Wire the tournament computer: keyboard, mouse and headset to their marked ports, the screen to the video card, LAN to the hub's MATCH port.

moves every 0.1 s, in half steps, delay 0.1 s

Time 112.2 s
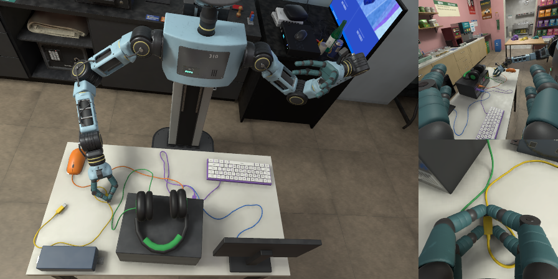C555 R441767352530566431408500460000t519491628i519504627m481512630r481487630e406718461 L608653422409507459460515590112t519566631i519434631m481434631r481566631e637717472

R498500511457498481500
R497502510460498483500t500500501i500499500m500490496r500510496
R494502506462502484500t500496502i500505502m500497499r500503499e536552540
R492502507465504485500e578598553
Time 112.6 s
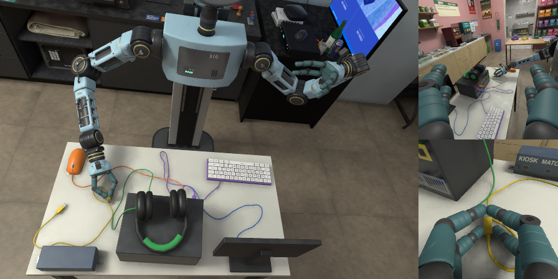C555 R442766354538541417409500459000t519491629i519505627m481512631r481487630e405718469 L608653422409507459460514590112t519566631i519434631m481434631r481566631e637717472

R492500507475502490500t500497502i500507504m500500501r500500501
R492500507486502497500
Ri500504502
Rr500502500
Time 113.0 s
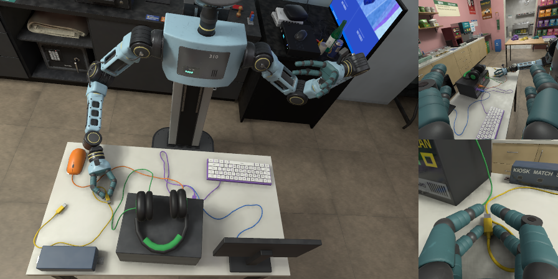C555 R440766354538528412408500460008t519487631i519511631m481514632r481486632e415731476 L608653422409507459460515590112t519566631i519434631m481434631r481566631e637717472

Rm500498499
Rr500503499
R501496502
R501494502m500498499
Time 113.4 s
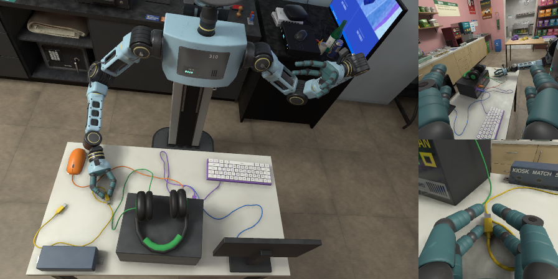C555 R440766354538528412408500461009t519487631i519513631m481514632r481486632e416731477 L608653422409507459460515590112t519566631i519434631m481434631r481566631e637717472

Rm500497499r500503499
hold
Rr500503499
R499500503
R501504502m500496499
Rr500504499
